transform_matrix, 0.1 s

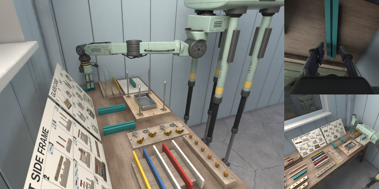R 850 -319 766, 0 0 -100, 22 -98 0, 47. Base. Camera 885 871 1252, -31 -84 -45, -94 35 -1
matrix: 0.975 0.222 -0.001 0.850 0.222 -0.975 0.002 -0.319 -0.001 -0.002 -1.000 0.766; gripper: 0.047
base: 0.000 0.000 0.000

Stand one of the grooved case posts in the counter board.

matrix: 0.975 0.222 0.000 0.850 0.222 -0.975 0.001 -0.319 0.001 -0.001 -1.000 0.749
